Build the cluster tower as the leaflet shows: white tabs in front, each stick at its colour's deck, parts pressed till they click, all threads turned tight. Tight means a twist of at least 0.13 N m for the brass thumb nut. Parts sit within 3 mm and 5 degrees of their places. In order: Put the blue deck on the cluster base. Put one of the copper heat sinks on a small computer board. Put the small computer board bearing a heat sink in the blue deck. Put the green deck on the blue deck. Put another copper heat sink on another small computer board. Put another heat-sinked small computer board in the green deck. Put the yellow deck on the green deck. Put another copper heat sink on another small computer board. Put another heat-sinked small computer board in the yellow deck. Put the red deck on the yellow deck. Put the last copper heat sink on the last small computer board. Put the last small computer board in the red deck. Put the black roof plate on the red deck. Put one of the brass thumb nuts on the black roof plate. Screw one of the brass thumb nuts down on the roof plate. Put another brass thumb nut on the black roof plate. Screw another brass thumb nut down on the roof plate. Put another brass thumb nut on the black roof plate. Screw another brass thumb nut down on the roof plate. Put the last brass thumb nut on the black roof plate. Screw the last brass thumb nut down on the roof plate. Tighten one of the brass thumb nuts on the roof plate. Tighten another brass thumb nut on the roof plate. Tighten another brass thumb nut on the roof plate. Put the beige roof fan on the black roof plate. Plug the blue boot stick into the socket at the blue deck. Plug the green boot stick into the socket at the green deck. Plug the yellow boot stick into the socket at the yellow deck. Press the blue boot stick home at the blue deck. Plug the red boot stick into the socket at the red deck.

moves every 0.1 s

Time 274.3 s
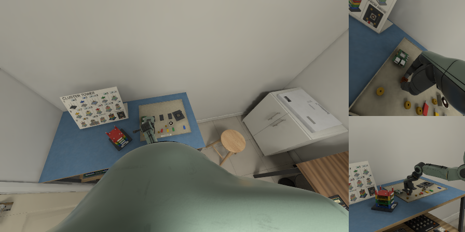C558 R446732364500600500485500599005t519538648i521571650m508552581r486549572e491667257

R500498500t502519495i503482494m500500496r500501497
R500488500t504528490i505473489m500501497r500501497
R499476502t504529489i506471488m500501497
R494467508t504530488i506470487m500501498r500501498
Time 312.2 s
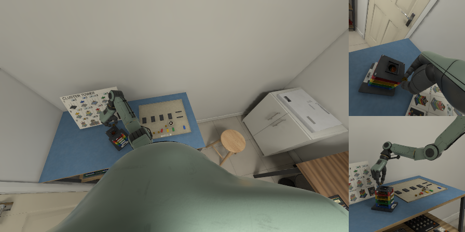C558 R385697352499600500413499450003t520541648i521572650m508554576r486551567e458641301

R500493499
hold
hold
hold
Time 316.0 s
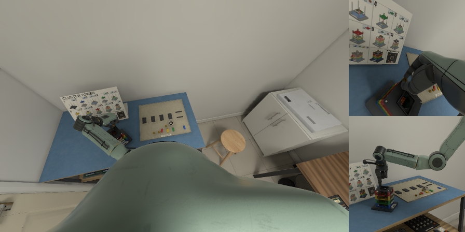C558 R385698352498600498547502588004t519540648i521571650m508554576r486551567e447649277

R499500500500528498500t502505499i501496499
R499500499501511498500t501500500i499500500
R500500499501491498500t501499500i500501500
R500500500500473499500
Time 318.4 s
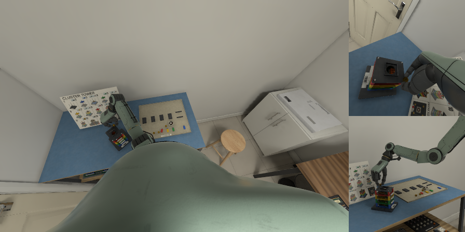C558 R385699351500600500408500462006t519539649i521574650m508553589r487548580e460645298

R500498500499489500500t500504500i500497500
R501499499500508499500t500501500
R501499499500525500500t501505498i501493498m500500499r500500499
R501500499500534500500t501510497i502488496m500499496r500500496
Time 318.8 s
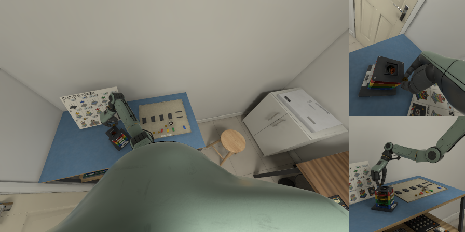C558 R385699351501600500405500469004t519540649i521573651m508553590r487548580e461646296

R501500500500536500500t502513496i503486495
R500499500500536500500i502486495m500500496r500500496
R500499500500535500500t503513496i502486495m500500496r500500497
R501499500501534500500m500500496r500500497
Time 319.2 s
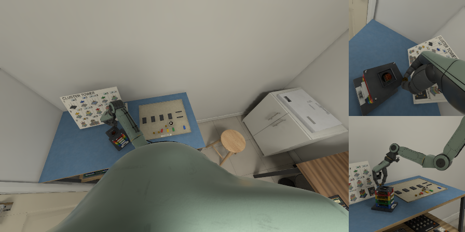C558 R385699351501600499402501522002t519541648i521572650m508552584r487549574e467655283

R501499500501533500500i502486496m500500496r500501497
R500499500501532500500m500500496r500501497
R500499500501532500500
R500499500501532500500m500500497r500501497
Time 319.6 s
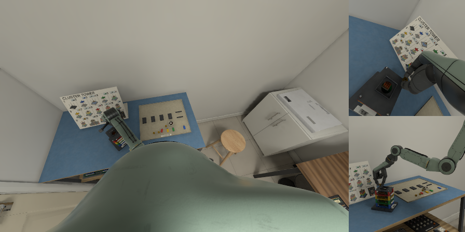C558 R385699351500600499425501566002t519541648i521572650m508552579r487550571e469659275

R500499500501531500500
R500499500501531499500m500501497r500501498
R500499500500533499500
R500499500500534499500m500501498r500501499
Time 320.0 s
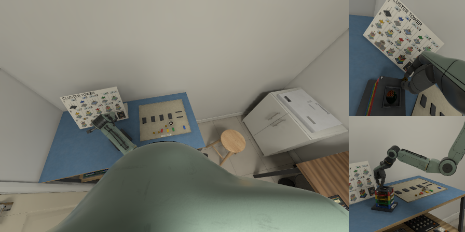C558 R385699351500600499465501593003t520541648i521572650m508553576r487551568e465659272

R500499500501534499500
R500499500501535499500
R500499500500536500500
R500499500500537500500
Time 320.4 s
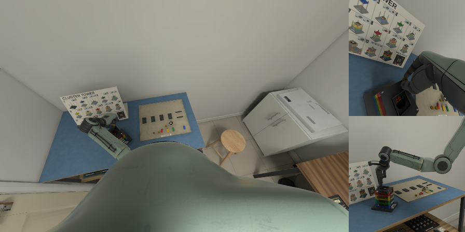C558 R385699352499600500517500598003t520541648i521572650m508554575r487551568e455654273

R500499500500538499500
R500499500499538499500
Rt501507498i501493498
R500499500500489499500t500501500i500501500
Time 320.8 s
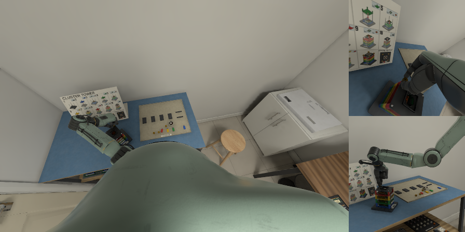C558 R385699351500600500561500579003t519540648i521572650m508554575r487551568e443645279

R501499500500467500500t501499500
R502499500500462500500
R501500500500462500500t500499500i500500499
R500501501500462501500i500501500
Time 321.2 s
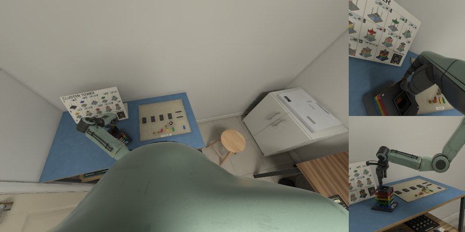C558 R385698352501600499513500599006t520539649i521574650m508554575r487551568e454654274

R499500500500463501500t499496500i499504500
R500500500500465501500
R501500500500467501500m500500502r500499502
R501500500500467501500t500499500r500498504
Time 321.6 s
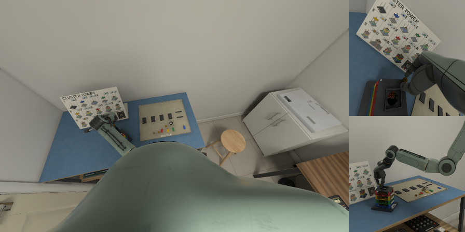C558 R385698352501600500461501592011t520536648i520578650m508554576r487551568e465658272

R501500500500467501500m500500502
R500500500500468501500m500500502r500499504
R500500500499468501500m500497506r500499505
R500500500499467501500m500499508r500499506
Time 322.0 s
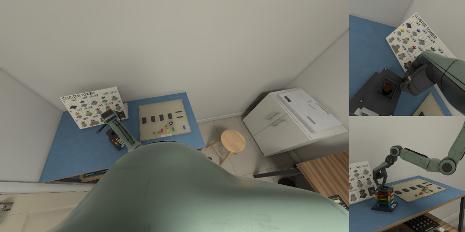C558 R385699351502600500422501563011t520535648i520578650m508552579r487549574e469659275

R500499501499467501500m500500505r500499505
R500500501499467501500m500500503r500500503
R500500501499466501500m500499504r500500502
R500500500499465501500m500500503
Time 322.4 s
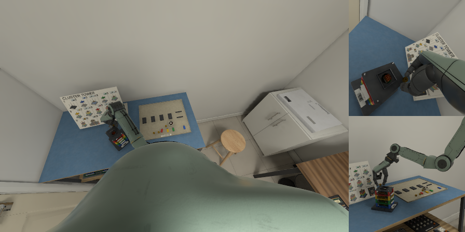C558 R385699351501600500401501517010t520535648i520578650m508551586r487548579e467655284

R500499500499465501500t500502500i501496500m500501504
R500499500499464501500t500504500i501494500
R500499501499462501500i501494500
R500499501499470500500t500504500i501494500
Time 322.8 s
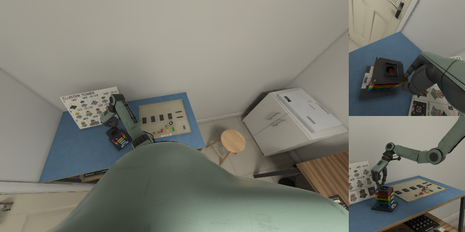C558 R385699351500600500407500463006t520539648i521574651m508552590r487548580e460645297

Rt500504500i500499499
R500499499500506500500t500501500
R501500499500523500500t500504499i501492498m500500499r500500499
R501500499500534500500t500509497i502486497m500500496r500500497
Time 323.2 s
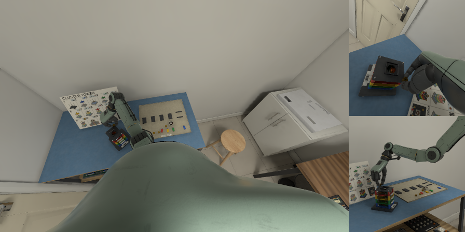C558 R385699351501600500406501467004t519540649i521573650m508552590r487548579e461646296

R500500500500537500500t502513496i503482495r500500496
R500500500501536501500m500500496r500500496
R501500500501535501500i502484495m500500496r500500497
R501499500500534500500i502485495m500500496r500500497
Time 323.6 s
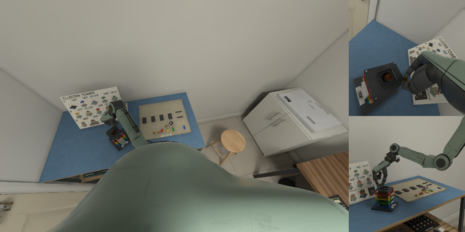C558 R385699351500600499402500521002t519540648i522571651m508552584r487548575e468655283

R501500501500533500500m500500496r500501497
R501500500501532500500
R501499500501532499500m500500496r500501497
R501500500501532499500
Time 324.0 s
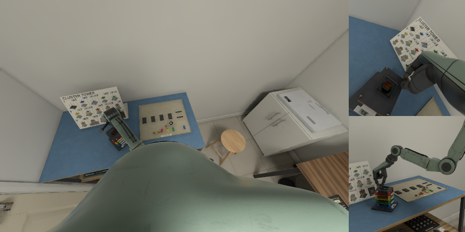C558 R385699351500600499424501565002t519541648i522572651m508552580r487549571e469659275

R501500500501531499500m500500497r500501497
R501499500501531500500m500501498
R501500500500533500500
R500500500500533499500t502513496i501485495m500501499r500502499
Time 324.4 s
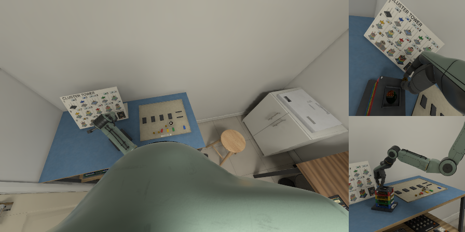C558 R385699351499600499457500590003t520541648i522572651m508553577r487550568e465659272

R500499500500532499500
R500499500501521499500
hold
hold
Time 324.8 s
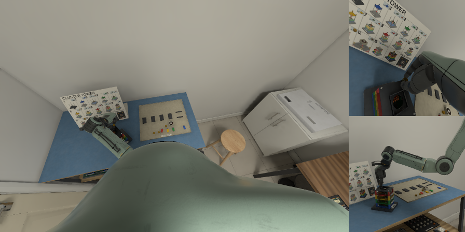C558 R385699352500600500494500600004t520540649i521571651m508554576r487552568e460657272

Rt502509497i502490497
Rt501507498i501492498
R501500500499507500500t501509497i501491497
R501500499499522500500
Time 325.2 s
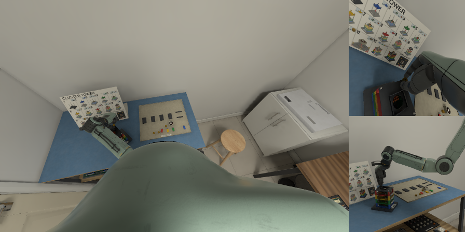C558 R385699352500600500498500600004t521539648i521571651m508554576r487552568e459656272

R500500499500534500500
R500500500500537499500i502489497
R500499500500538499500t501511497i502488496
R500499500500535499500t501510497i502490497
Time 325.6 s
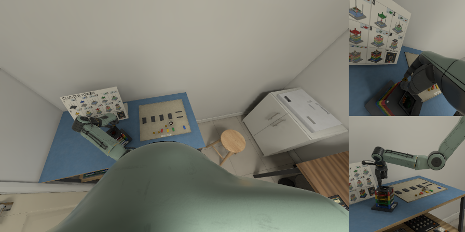C558 R385699352500600500550500587004t521540648i521571650m508554576r487552568e446648277

R500499500500509499500t500504499i500496499
R500499500500478500500t501500500i499501500
R501499499500463501500t501499500
R501499499500461500500t500499500i500501500
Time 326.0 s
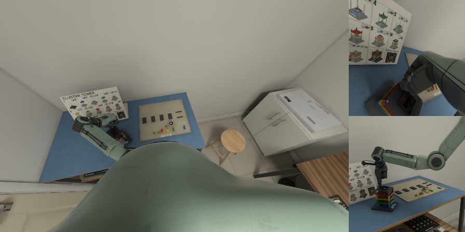C558 R385699351500600500535500594006t521539648i521573651m508554576r487552568e450651275

R500500500500462500500t499499500
R499500501500463501500t500497500i500502500
R500500501500464501500t500497500i500503499
R500499500500465501500t500498500m500500501r500500501
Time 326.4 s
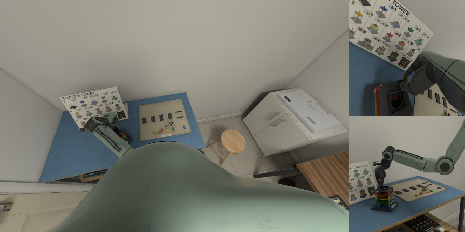C558 R385699352501600499480501598009t521536648i521575651m508554576r487552568e462657272

R501499499500467501500i499503500m500500502r500498505
R501500500500468501500t499499500m500500502
R501501501500467501500m500500502
R500500501500467501500m500501504r500499502
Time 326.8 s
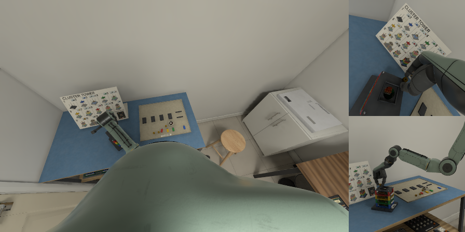C558 R385699351502600500436501576011t521536648i520578651m508554578r487550572e468659273

R500499500500468502500m500499508r500499504
R500499500499468501500r500499505
R501499501499468501500i500499500m499501504r500499505
R500499501499467501500t499499501m499500503
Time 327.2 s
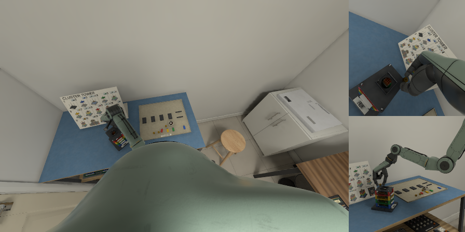C558 R385699351501600500407501537011t520536648i520578651m508553586r487549578e468657280

R500500501500465501500m500500503r500500502
R500499501500465501500t499499500i500497499m500499503r500500501
R500499501499464500500t500503500i501494500
R500499500499463500500t500506500i501494500m500500501
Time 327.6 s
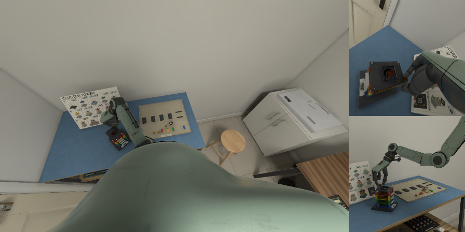C558 R385699351501600500401501485010t520535649i521575650m508552589r487548579e464650292

R500499501499463500500t500505500i501495500
R500499501499476500500t500505500i500500499
R501499500499494500500t500501499i500496499
R501500499500514500500t500506498i501491498m500500499r500500499
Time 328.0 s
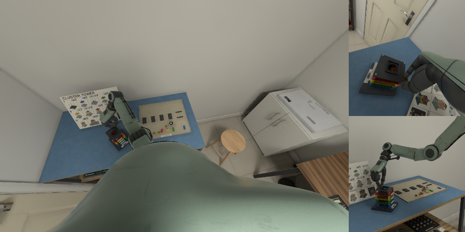C558 R385699351501600500412500453005t520540649i521574650m508553589r487548580e459642300

R501499499500529500500t501511497i502485496m500500496r500500496
R501499499500536500500t501514496i503483495
R501500500500537500500m500500496r500500496
R501500500501536500500t503513496m500500496r500500497
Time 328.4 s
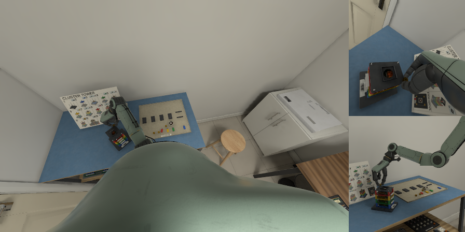C558 R385699351501600499400501493003t518541648i521572651m508553586r487548576e465652289

R501499500501535500500i502485495m500500496r500500497
R501499500501534500500m500500496r500501497
R501500500501533500500m500500496r500501497
R500499500501532500500
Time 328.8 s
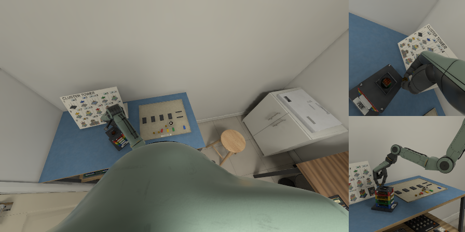C558 R385699352500600499413501549003t519541648i521572651m508553580r487549571e469658278

R500499500501532500500m500500497r500501497
R500499500501532500500
R500499500501532500500m500501497r500501498
R500499500501532499500
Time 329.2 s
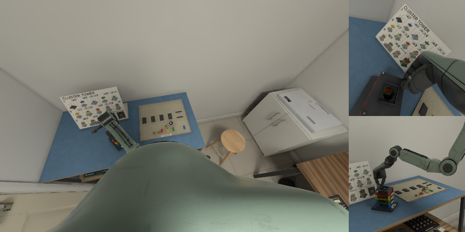C558 R385699352500600499446500584003t520541648i521572651m508553577r487550568e467659272

R500499500500532499500
R500499500500533499500r500501499
R500499500500534499500
R500500500500536499500
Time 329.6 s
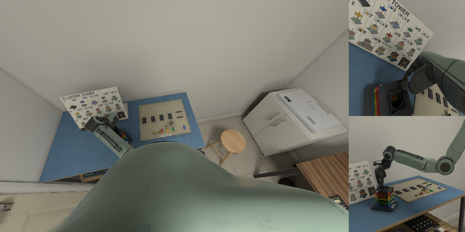C558 R385699352500600499494501600003t520540648i521571651m508554575r487552567e460656272

R500500500500537500500
R500499500500537499500
R500499500500538499500
R500499500500536499500t502512497i502488496
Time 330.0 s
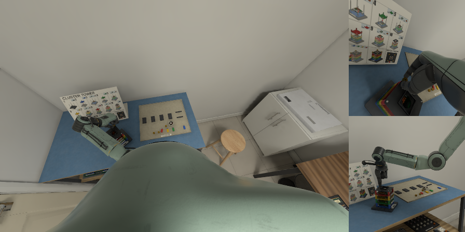C558 R385699352500600500549500587003t520540648i521571650m508554575r487552567e446648277

R500499500500512499500t501505499i501495499
R500499500500481500500t501500500i500501500
R501499499499464500500t501500500
R501500500500461500500t500499500
